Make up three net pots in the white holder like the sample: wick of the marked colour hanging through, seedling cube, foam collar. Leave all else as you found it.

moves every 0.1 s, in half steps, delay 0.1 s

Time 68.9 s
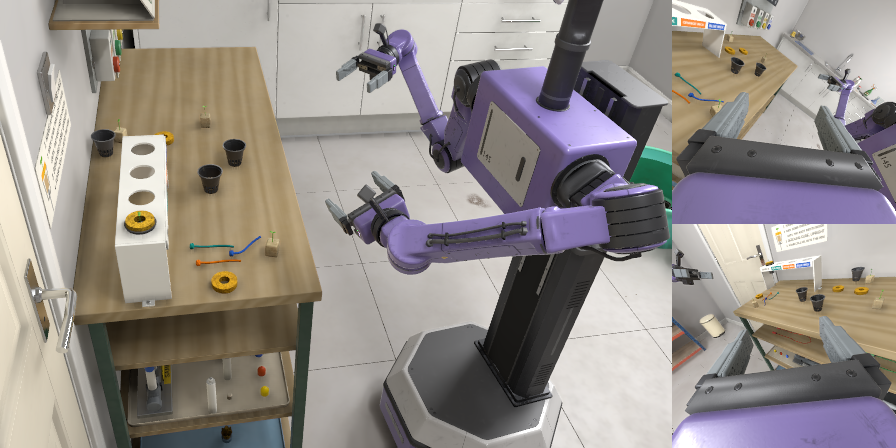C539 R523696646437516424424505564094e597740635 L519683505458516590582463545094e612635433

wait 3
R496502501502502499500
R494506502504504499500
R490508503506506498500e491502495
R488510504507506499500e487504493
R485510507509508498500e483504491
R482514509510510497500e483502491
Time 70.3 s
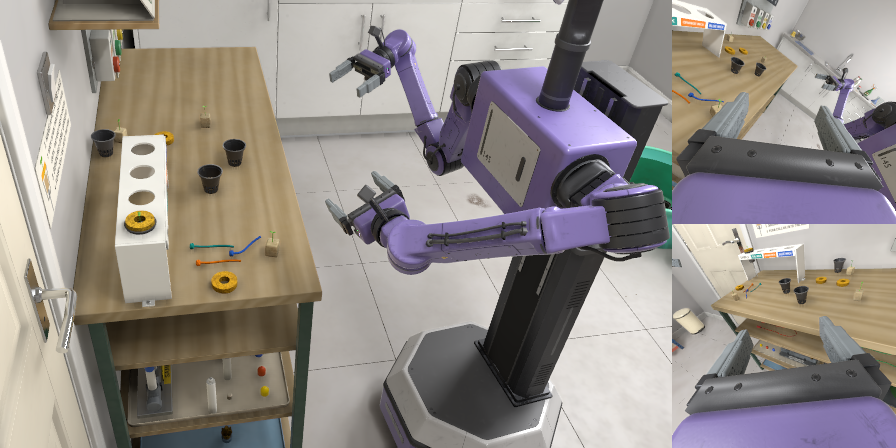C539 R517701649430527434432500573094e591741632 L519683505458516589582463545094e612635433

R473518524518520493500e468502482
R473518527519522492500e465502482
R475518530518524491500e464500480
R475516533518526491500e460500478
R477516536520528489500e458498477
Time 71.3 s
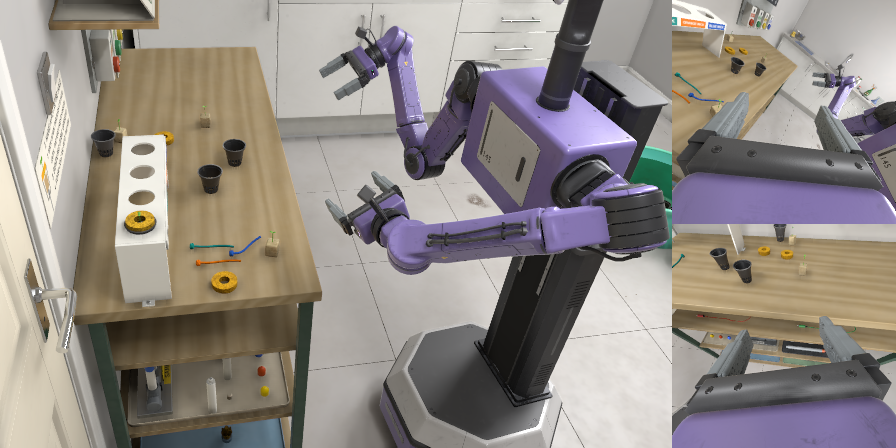C539 R507708662418550473461484591094e575740623 L519683505458516589582463545094e612635433

R505502547515538483500e448484470
R511502550513540482500e446482471
R520498548511542481500e445480470
R526498546508542481500e444476468
R535496541505544481500e444472468
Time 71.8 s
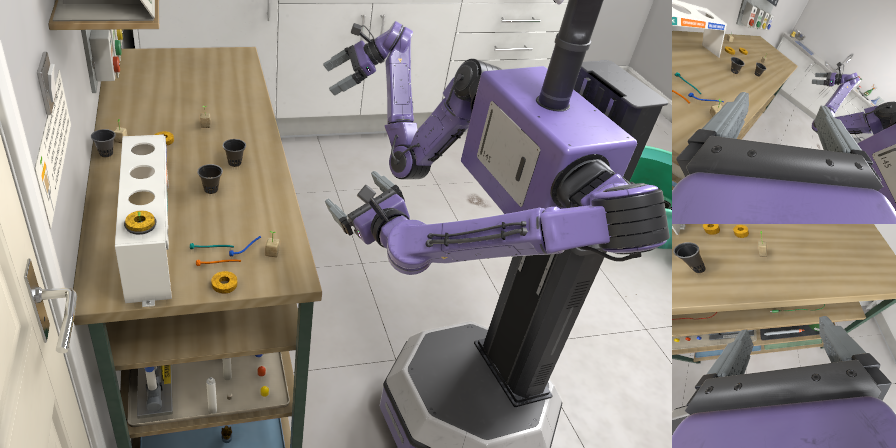C539 R508708672421561501484478596094e564737616 L519683505458516589582463545094e612635433

R543494538499546480500e441466468
R551490536493550482500e435458467
R560484534484556490500e425446467
R566476532472566500500e415428468
R565472527456574515500e408408474
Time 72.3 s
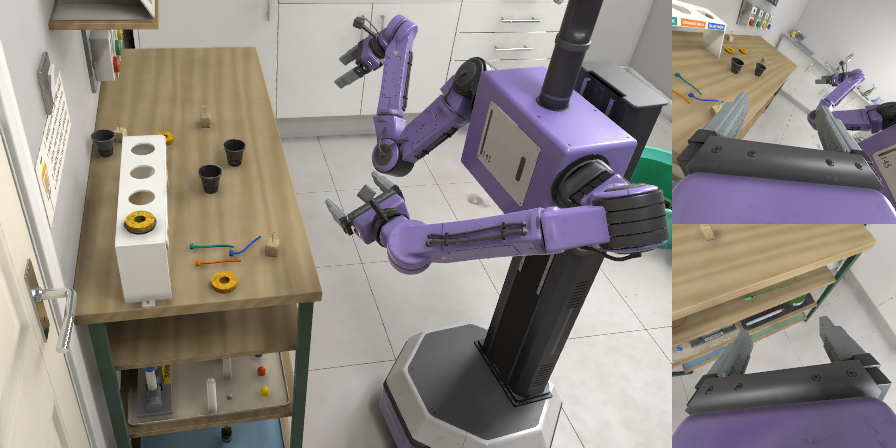C539 R517707681434570526515479597094e551729609 L519683505458516589582463545094e612635433

R557470526440578530500e405388484
R546472522429578546500e410374493
R533476519422574557500e420366500
R527484514418572560500e434360507
R519492508412568563500e449354513
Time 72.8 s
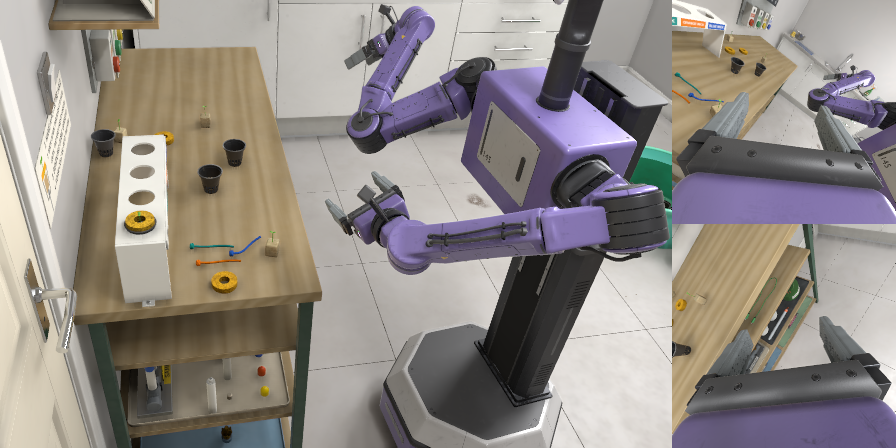C539 R528701686434568531562528573094e532706605 L519683505458516590582463545094e612635433

R512502498406562562500e461354516
R500510487399556563500e475352520
R488520476391550562500e487348523
R470528460381544562500e502348524
R450534440369538564500e517356530
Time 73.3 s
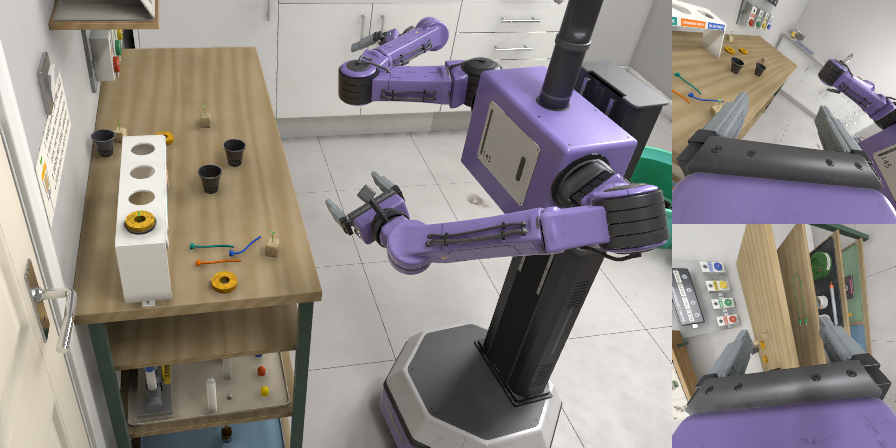C539 R530701686417552520554584500094e524674609 L519683505458516590582463544094e612635433

R424532415357528565500e528360529
R400524391345518565500e538364528
R378502367336506564500e551372531
R367468346331492563500e559380532
R363430328329478562500e569388535
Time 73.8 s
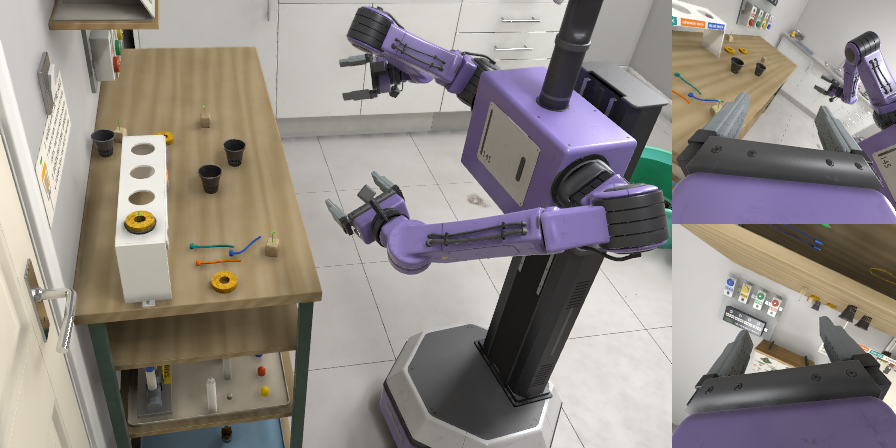C539 R514707667402519498510546412094e529645615 L519683505458516590582463544094e612635433

R371400322334466558500e574400538
R387384326347460553500e572420545
R407392342366462543500e560446549
R423422365387472529500e541474554
R435466390405486512500e519504559
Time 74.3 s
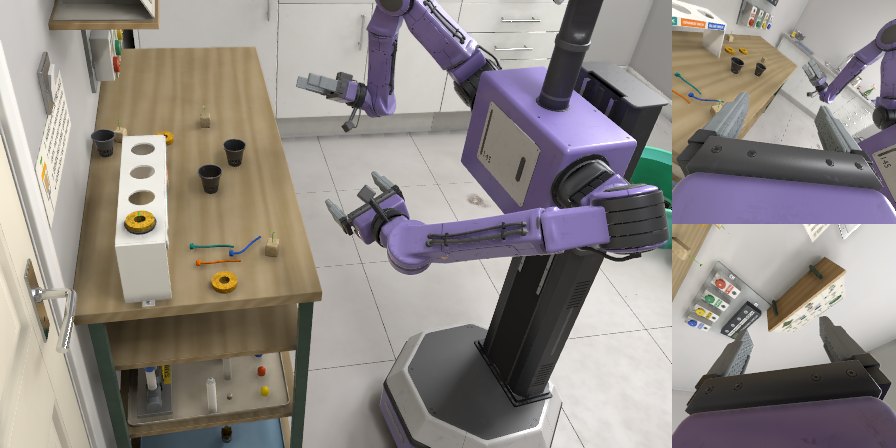C539 R489689631407467487531442425094e543625623 L519683505458516590582463544094e612635433

R443510415420500492500e503528562
R449546433430510476500e491544563
R455570447439514465500e487554561
R464580455442516457500
R470584460441516452500
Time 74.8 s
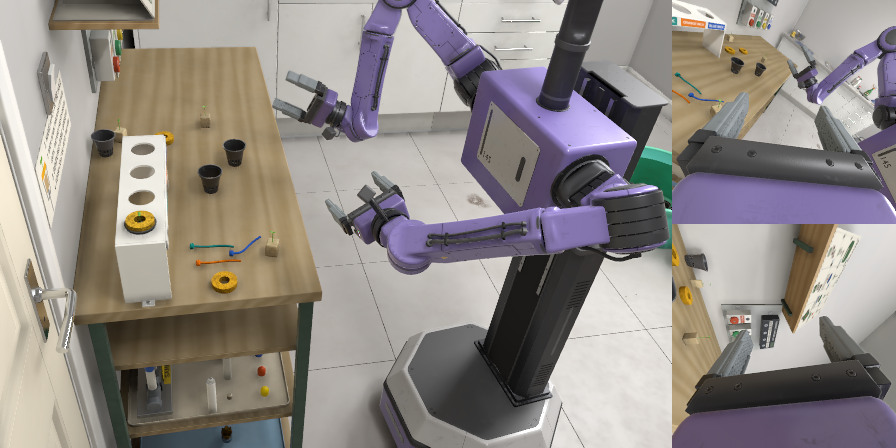C539 R476689611406468508529408472094e544630636 L519683505458516589582463545094e612635433

R479580461440514451500
R483574460439512452500
R489564458439510452500
R494552454435508454500
R498540453435506457500
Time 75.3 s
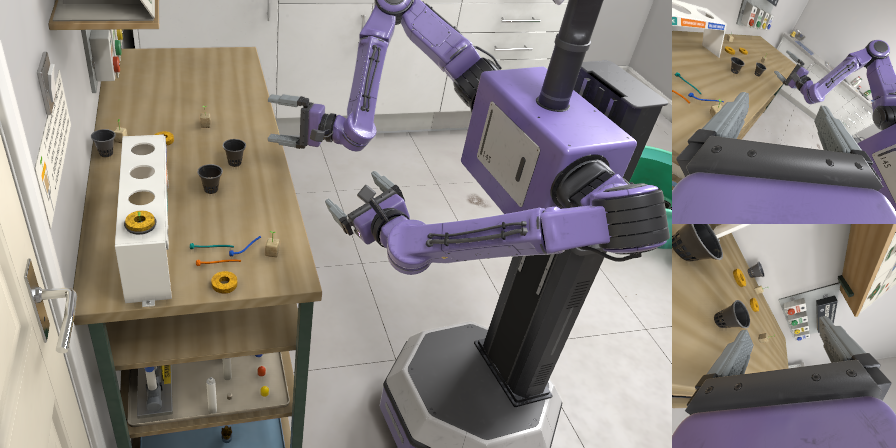C539 R471704602403508524495401514094e543642647 L519683505458516589582463545094e612635433

R501528453434504463500
R501516453434502466500
R502504455435502470500e523548545
R503494456438500473500e524544540
R503484459440500476500e526542538
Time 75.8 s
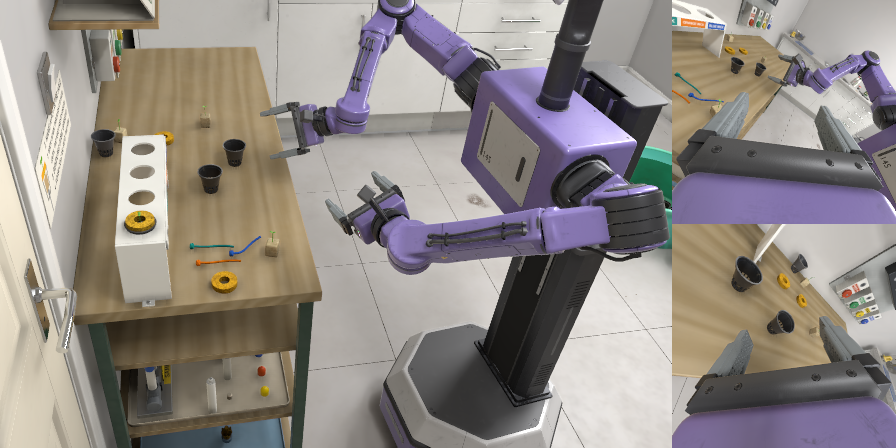C539 R471710592412545514470424558094e547651657 L519683505458516590582463545094e612635433

R503476462443500479500e525534531
R503468465445500482500e524530527
R503462469448500486500e524526524
R503458475453500489500e523524523
R502458480455500492500e524526524
